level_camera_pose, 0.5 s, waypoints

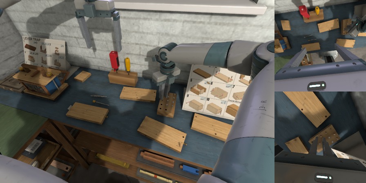R 122 550 514, 0 100 -1, 89 1 46, 19. L -150 260 537, 0 100 0, 96 0 -29, 128. Base. Camera 636, -3 70 71, 100 4 0
R530637378500600499589501546019 L463565384500600500596500471128 B500500500

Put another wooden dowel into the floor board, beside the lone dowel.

R530645380500600500589500546019
